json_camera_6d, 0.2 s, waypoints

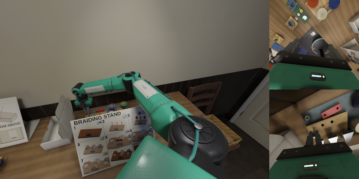R -362 170 807, -1 82 57, 100 -5 8, 9. L -657 256 159, 0 82 57, 60 -46 66, 110. Base. Head -53 35. Camera 679, 0 -82 -58
{"right": {"position": [-0.362, 0.170, 0.807], "rotation": [-0.098, -0.571, 0.815, 0.995, -0.051, 0.083], "gripper": 0.009}, "left": {"position": [-0.657, 0.256, 0.159], "rotation": [-0.801, -0.345, 0.489, 0.599, -0.460, 0.656], "gripper": 0.110}, "base": [0.000, 0.000, 0.000], "head": [-0.927, 0.611]}

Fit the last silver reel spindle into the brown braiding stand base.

{"right": {"position": [-0.362, 0.170, 0.807], "rotation": [-0.098, -0.571, 0.815, 0.995, -0.051, 0.084], "gripper": 0.000}, "left": {"position": [-0.657, 0.256, 0.159], "rotation": [-0.801, -0.345, 0.489, 0.599, -0.459, 0.656], "gripper": 0.110}, "base": [0.000, 0.000, 0.000], "head": [-0.926, 0.611]}
